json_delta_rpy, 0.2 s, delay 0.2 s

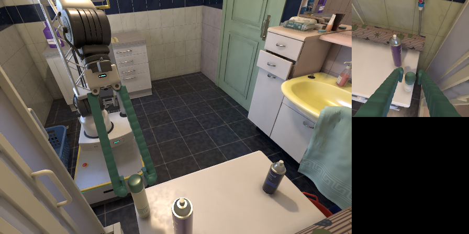R 889 231 181, 54 8 -84, 15 -99 1, 52. Camera 1214 268 619, -77 21 -60, 29 95 -4

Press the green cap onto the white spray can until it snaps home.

{"arm": {"position": {"x": -8.1, "y": -1.8, "z": 27.1}, "grip": 0.34}}
